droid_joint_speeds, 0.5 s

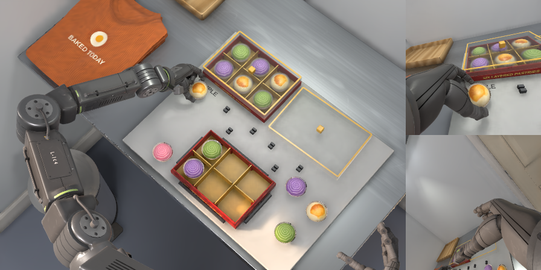R joints 28 29 -5 119 77 -53 67, 518 -108 1135, 2 100 -3, 100 -2 5, 81, tips 13 -10 103, 18 89 104, 3 90 105, -11 90 102, -24 88 86. L joints 49 84 -72 88 76 -23 54, 520 499 842, 24 -38 -89, -84 -54 0, 38, tips 13 -5 105, 13 -74 106, 5 -37 62, -8 -33 56, -18 -33 50. Torso joints 682. Camera 155 -202 2333, 18 35 -92, 82 -57 -5

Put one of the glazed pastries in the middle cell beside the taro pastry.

[0.00, 0.00, 0.00, 0.00, 0.00, 0.00, 0.00, 0.00, 0.000, 0.000, 0.000, 0.000, 0.000, 0.000, 0.000, 0.000, 0.000, 0.000, 0.000, 0.000, 0.000, 0.000, 0.000, -0.01, 0.00, 0.00, 0.00, -0.01, 0.01, 0.01, 0.60, 0.000, -0.003, -0.002, 0.000, 0.006, 0.000, 0.000, 0.000, 0.000, 0.000, 0.000, 0.000, 0.000, 0.000, 0.000, 0.000]
